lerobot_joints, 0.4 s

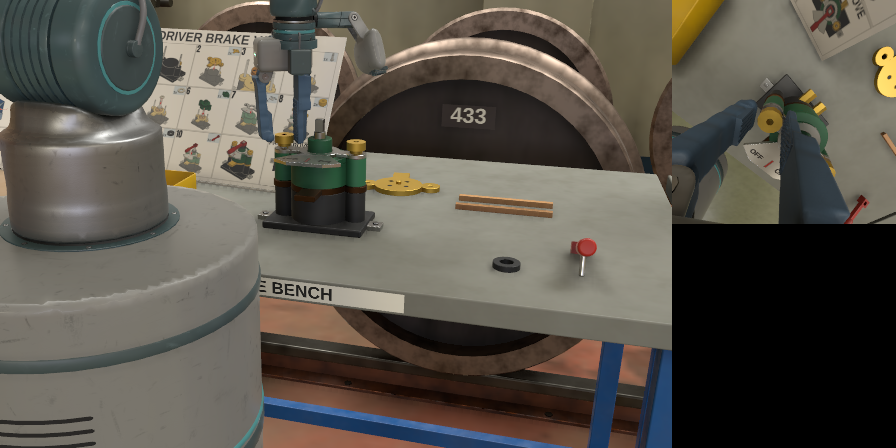R joints 20 27 116 0 36 141, 481 -165 990, 1 0 -100, 31 -95 0, 35. Torso joints 247. Camera -670 -273 1251, 94 3 -33, 4 -100 1
{"j1.pos": 20.2, "j2.pos": 27.1, "j3.pos": 116.2, "j4.pos": 0.5, "j5.pos": 36.3, "j6.pos": 141.3, "grip.pos": 38, "t1.pos": 247.0}

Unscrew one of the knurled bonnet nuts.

{"j1.pos": 20.1, "j2.pos": 26.6, "j3.pos": 117.2, "j4.pos": 0.0, "j5.pos": 35.8, "j6.pos": 162.8, "grip.pos": 17, "t1.pos": 247.0}
